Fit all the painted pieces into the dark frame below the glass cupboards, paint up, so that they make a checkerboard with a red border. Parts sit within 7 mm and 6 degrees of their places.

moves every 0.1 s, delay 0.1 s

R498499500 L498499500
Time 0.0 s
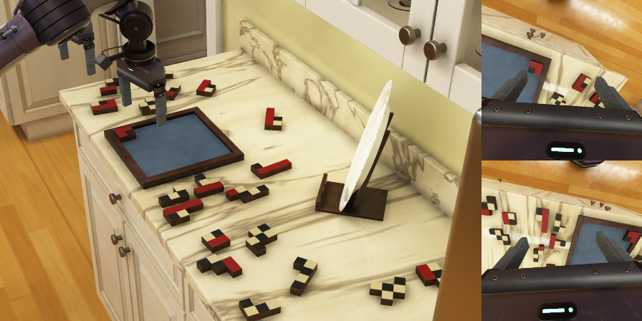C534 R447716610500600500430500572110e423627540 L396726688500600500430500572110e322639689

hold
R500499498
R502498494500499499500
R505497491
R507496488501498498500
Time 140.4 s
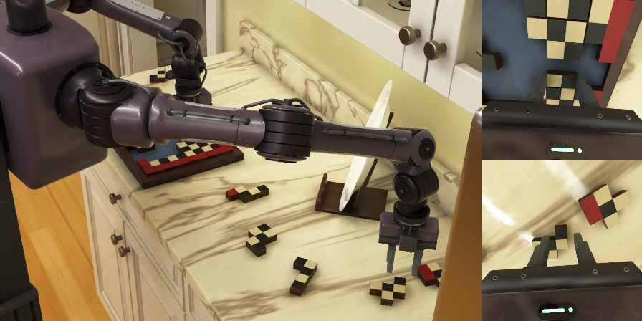C534 R583770542500600500598500482039e517671519 L467774677500600499588500547046e399673685

R498514500500501500473 L499500500500499500510
R498508500 L498500499500500500507
hold
hold
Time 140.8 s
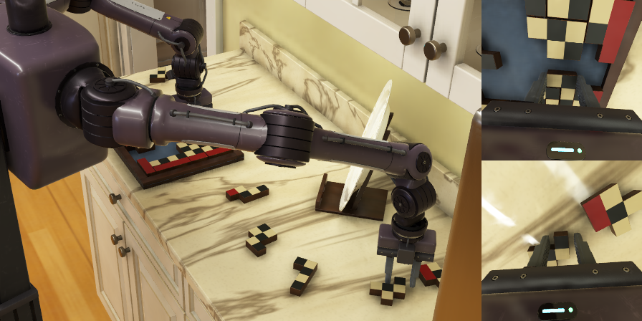C534 R583777542500600500598500480032e517675521 L467774677500600500588500547046e399673685

hold
hold
R498496499 L499497500
R498484499 L499487500
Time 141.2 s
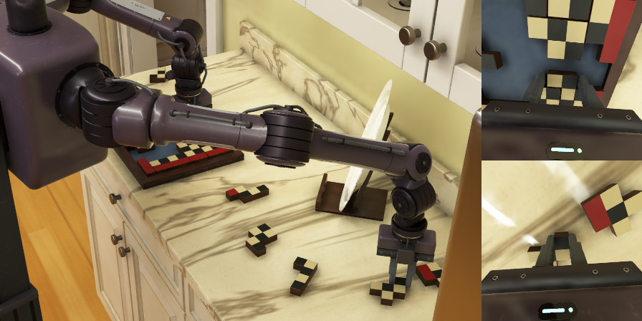C534 R583776542500600500598500480022e517675520 L467774677500600499588501547053e399673685

R496472499 L496476502
R487467492500502500500 L486473512
R475469485500505500500 L476477522500500499507
R458480484500508500500 L469486528
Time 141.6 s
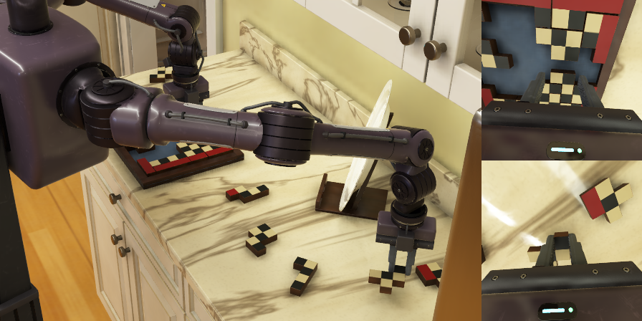C534 R578764539500600500597500477022e514668508 L462764682500600500588500547053e392668688

R444492487500510500500 L468495529500500500509e475494507
R438498497500511500500 L475500524e484494504
R438500509501511501500 L484500516e490499502
R441500520500510501500e487504483 L492500508e497501500
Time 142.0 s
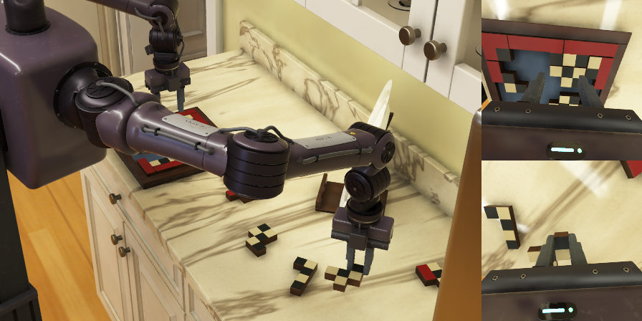C534 R556762536501600500593499463022e505668490 L452762692500600500588500547053e383666690

R445500529500511501500e496500495 L497500503
R453499540500511501500 L499500501
R459500549500511501500
R464500554500511500500
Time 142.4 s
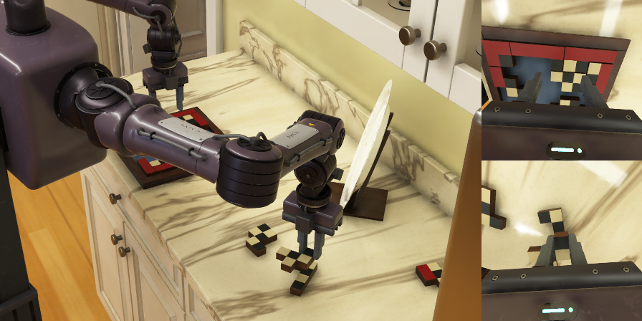C534 R532762553501600500584499446022e505668490 L450763693500600500588500547062e381666690

R466500554500512500500
R466499554501512501500e523492548
R466498554501512501500
R466499553500512500500
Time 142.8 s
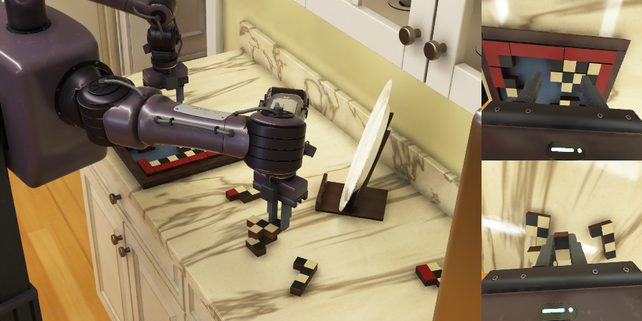C534 R517762578500600500573500432022e514666509 L451762693500600500588500547062e382665690

R466500553500511500500
R467499553501511500500e507501560
R467499553501512500500
R467498553500512500500
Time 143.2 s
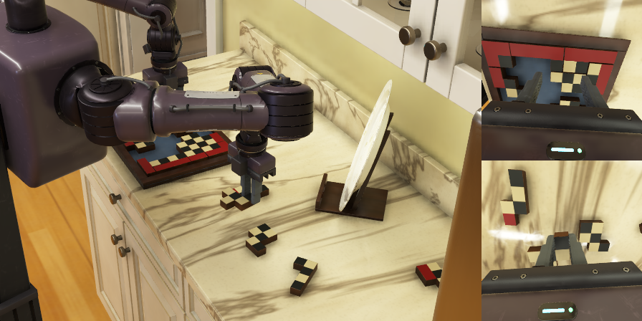C534 R502762602500600500560500420022e518666535 L450763693500600500588500547062e381666690

R466498553500511500500e492499562
R466499553500511500500e486494562
R467499553501512500500e479490561
R468499552501512500500e473494559
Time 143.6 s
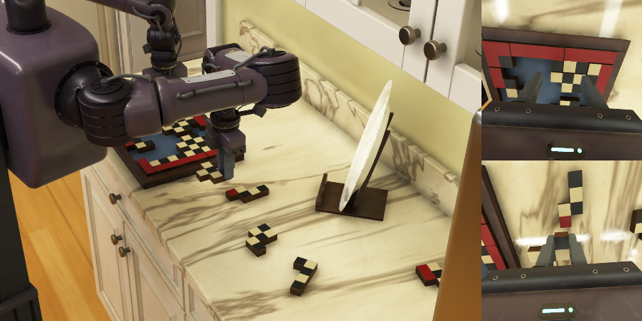C534 R489762623500600499547499412022e514666556 L450763694500600500588500547062e381666690

R468499551500511500500 L499499498
R469500548500510500500e468504548
R473499543501509500500e467499541
R480498533501507500500e471499531
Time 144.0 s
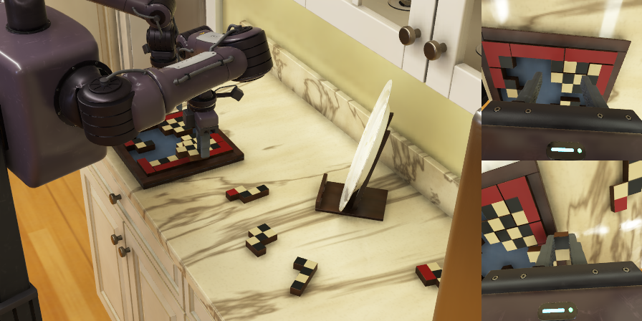C534 R474762648500600499530499405022e497664584 L450763694500600499588500547062e381666690

R486498521501505500500e480502520
R493499508e489503510
Re497503503
hold
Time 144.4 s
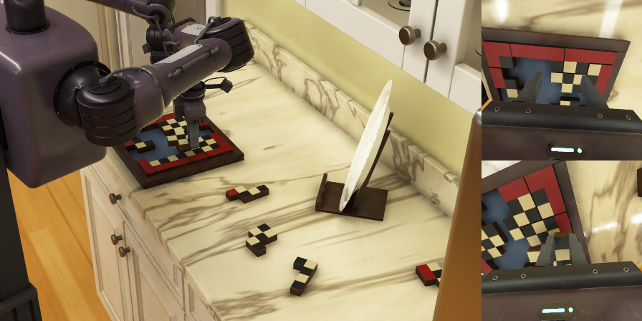C534 R470762654500600500526500403022e492665588 L450763693500600499588500547062e381666690

R500499499
hold
hold
R500499498
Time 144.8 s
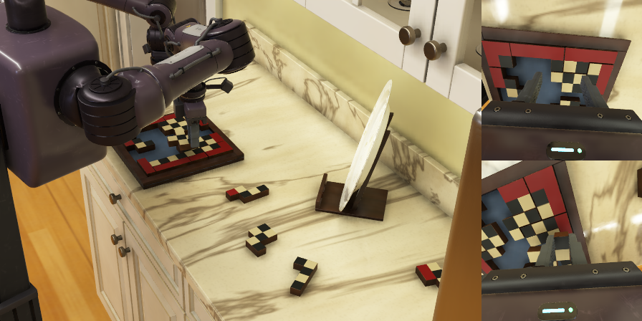C534 R470762654500600500526500403022e492665589 L450763694500600499588500547062e381666690

R501499497
R503500497 L501498497
hold
hold
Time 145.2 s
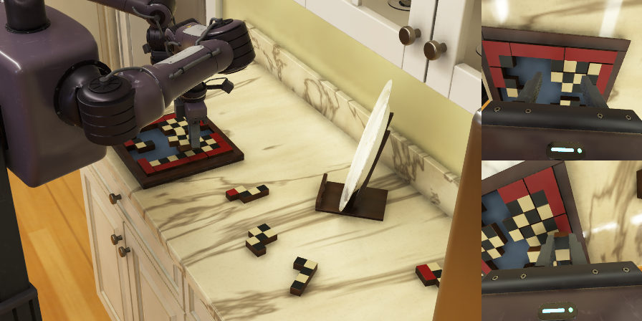C534 R471763654500600500526500403022e493665588 L451762693500600499588500547062e381665690

R500499498
hold
B500500501
B501503510
B503507527
B504512544
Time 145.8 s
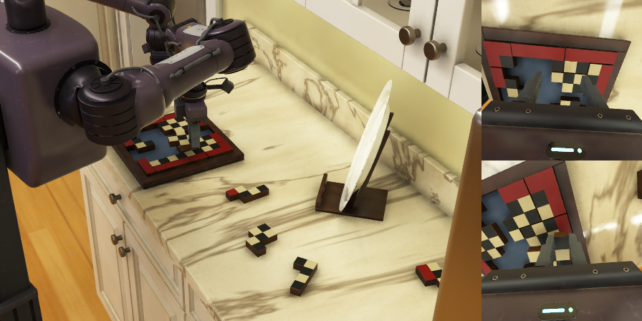C534 R469762656500600500528500404022e491665593 L448762695500600500587500549062e376665691

B505515554
B505516556
B504514551
B503511538
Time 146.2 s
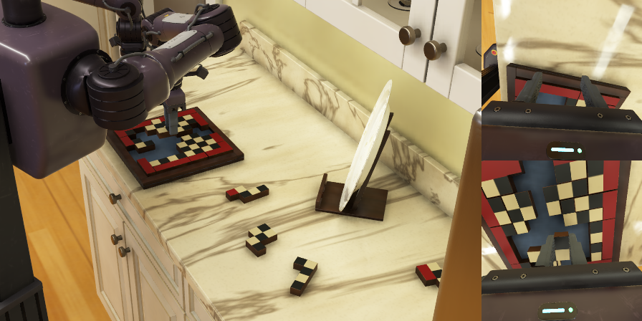C534 R449763674500600499543499410022e482665616 L422763709500600499578500563062e352666693

B502505520
hold
hold
hold
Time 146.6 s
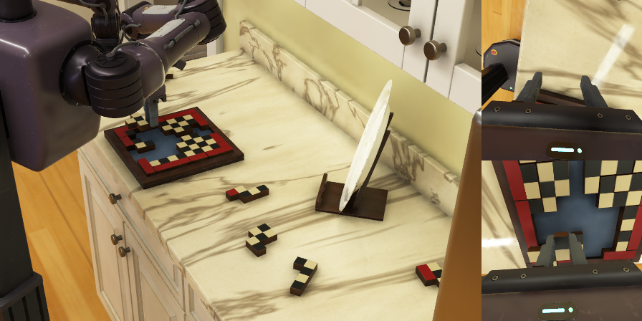C534 R443762678500600500548500412022e480665619 L413762712501600500574500567062e348665693

hold
hold
hold
hold
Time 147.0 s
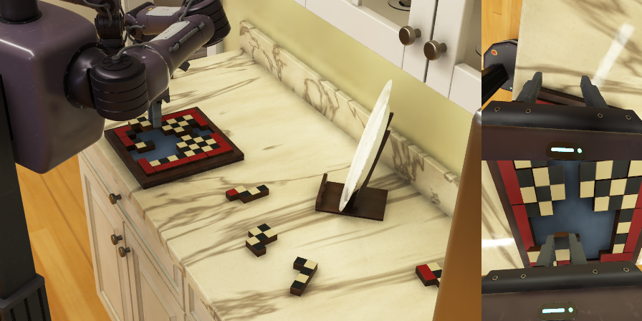C534 R443763678500600500548500412022e479665620 L413762712500600499574500567062e347666693

hold
hold
R501501498
R500508498
